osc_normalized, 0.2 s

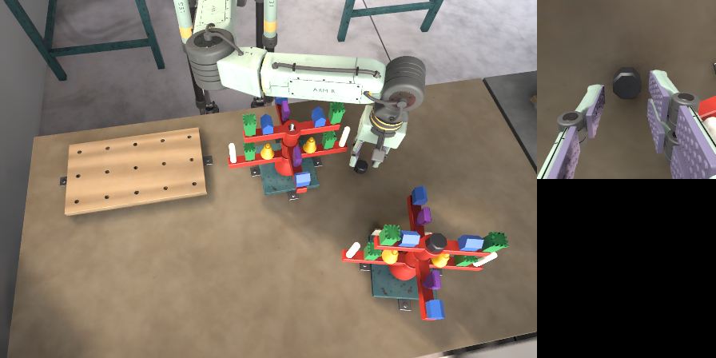R 735 272 56, 0 0 -100, -40 -92 0, 38. Camera 1126 -23 776, -45 8 -89, 13 99 2

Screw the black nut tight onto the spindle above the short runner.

[0.000, 0.001, -0.038, 0.000, 0.000, 0.007, 0.37]
